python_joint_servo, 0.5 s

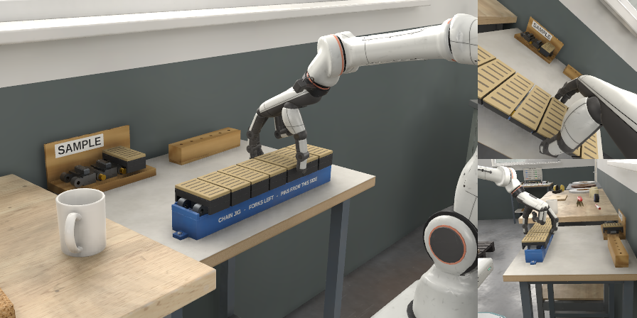R joints 8 -19 121 -6 48 -24, 522 -24 94, -1 0 -100, 100 0 -1, 111, tips 21 -1 177, 34 131 178, 9 131 178, -14 58 83, -31 58 75. Torso joints 310. Base. Camera -295 1049 538, 63 -71 -32, -75 -66 2
arm.servo_j([0.134, -0.323, 2.115, -0.101, 0.838, -0.414])
arm.gripper.move(0.111)
arm.move_thumb(0.021, -0.001, 0.177)
arm.move_index(0.034, 0.131, 0.178)
arm.move_middle(0.009, 0.131, 0.178)
arm.move_ring(-0.014, 0.058, 0.083)
arm.move_little(-0.031, 0.058, 0.075)
torso.move(0.310)
base.move(0.000, 0.000, 0.000)

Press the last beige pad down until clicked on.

arm.servo_j([0.134, -0.332, 2.069, -0.127, 0.903, -0.423])
arm.gripper.move(0.103)
arm.move_thumb(0.021, 0.005, 0.177)
arm.move_index(0.034, 0.126, 0.178)
arm.move_middle(0.009, 0.126, 0.178)
arm.move_ring(-0.014, 0.057, 0.094)
arm.move_little(-0.030, 0.055, 0.085)
